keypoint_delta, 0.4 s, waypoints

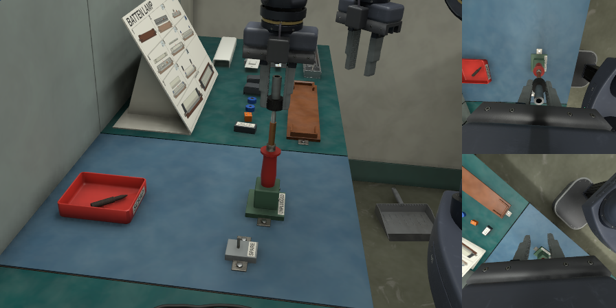R 256 292 889, 0 100 0, 62 0 -79, 35. L 85 310 750, 0 100 0, 98 0 -18, 25. Base. Camera 524, 2 48 88, 100 -4 0

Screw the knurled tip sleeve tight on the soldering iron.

R500500500500500500500500500 L498522493478499519528499510 B500500500
